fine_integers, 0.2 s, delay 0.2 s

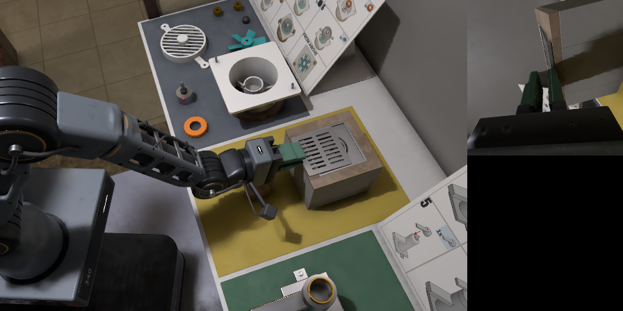R 618 174 129, 92 36 -17, -16 -6 -99, 12. Camera 549 -225 816, -7 50 -87, 100 5 -5
61790,17367,12872,-15056,10332,-8652,1197

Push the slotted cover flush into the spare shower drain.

63786,18159,12896,-15044,10327,-8657,1192
